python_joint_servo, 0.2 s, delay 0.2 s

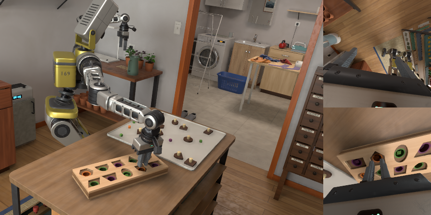R joints 103 99 -103 45 -87 97 21, 169 -730 59, -4 16 -99, -97 -26 0, 17. L joints -11 121 24 89 120 -100 11, 377 437 289, 0 0 -100, 0 -100 0, 110. Torso joints 331. Base. Camera -206 -1641 690, 39 84 -36, 92 -37 13
right.servo_j([1.795, 1.724, -1.805, 0.778, -1.525, 1.697, 0.367])
right.gripper.move(0.017)
left.servo_j([-0.187, 2.104, 0.411, 1.555, 2.099, -1.747, 0.193])
left.gripper.move(0.110)
torso.move(0.331)
base.move(0.000, 0.000, 0.000)

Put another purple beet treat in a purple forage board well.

right.servo_j([1.824, 1.824, -1.677, 1.110, -1.608, 1.762, 0.700])
left.servo_j([-0.189, 2.106, 0.412, 1.552, 2.101, -1.748, 0.192])
torso.move(0.330)
